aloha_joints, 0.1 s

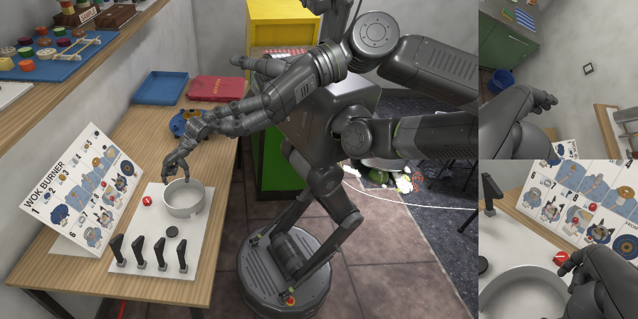R joints 8 29 -18 119 18 -75 53, 439 -186 110, 10 35 -93, 96 -28 -1, 41, tips 15 8 124, 15 85 125, 6 44 74, -10 40 66, -21 39 60. L joints 17 124 31 125 -80 50 -28, 379 217 684, 68 -72 -16, -63 -68 37, 96, tips 15 12 123, 21 -106 124, 4 -106 125, -13 -107 122, -28 -104 102. Torso joints 382. Base. Camera 527 593 901, -30 -67 -68, -91 42 -1
[0.298, 2.172, 0.545, 2.175, -1.395, 0.869, -0.493, 1.00, 0.015, 0.012, 0.123, 0.021, -0.106, 0.124, 0.004, -0.106, 0.125, -0.013, -0.107, 0.122, -0.028, -0.104, 0.102, 0.139, 0.499, -0.311, 2.080, 0.321, -1.311, 0.925, 0.43, 0.015, 0.008, 0.124, 0.015, 0.085, 0.125, 0.006, 0.044, 0.074, -0.010, 0.040, 0.066, -0.021, 0.039, 0.060, 0.382, 0.000, 0.000, 0.000]

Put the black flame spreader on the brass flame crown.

[0.298, 2.171, 0.544, 2.175, -1.395, 0.869, -0.494, 1.00, 0.015, 0.012, 0.123, 0.021, -0.106, 0.124, 0.004, -0.106, 0.125, -0.013, -0.107, 0.122, -0.028, -0.104, 0.102, 0.275, 0.423, -0.425, 1.953, 0.365, -1.281, 0.820, 0.43, 0.016, 0.008, 0.124, 0.015, 0.085, 0.125, 0.006, 0.044, 0.074, -0.010, 0.040, 0.066, -0.021, 0.038, 0.059, 0.382, 0.000, 0.000, 0.000]
